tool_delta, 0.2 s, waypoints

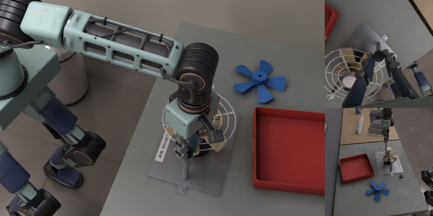R 62 867 501, 0 100 0, -71 -1 -70, 24. Base. Camera 1018, 0 82 58, 100 0 0

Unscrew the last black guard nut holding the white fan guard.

R500500499500500478511 B500500500
